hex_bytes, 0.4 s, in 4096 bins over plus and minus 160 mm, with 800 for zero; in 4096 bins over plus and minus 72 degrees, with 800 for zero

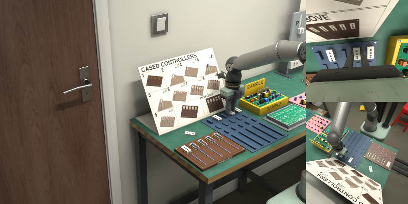R 340 836 1553, -1 100 0, 82 0 57, 20. Camera 857, -1 45 89, 100 2 0

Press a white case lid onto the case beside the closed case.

8018007DB800800800E1B
